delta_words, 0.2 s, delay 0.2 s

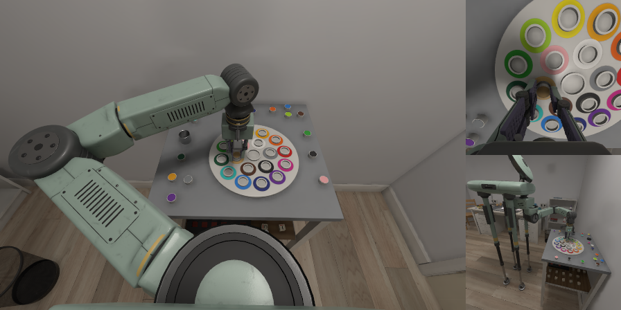R 13 487 375, 0 100 1, 100 0 -2, 24. Base. Head 1 53. Camera 1325, 0 80 60, 100 0 0

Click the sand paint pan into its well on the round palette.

R up 2 tipaway 0 open 12 B500500500 E499500
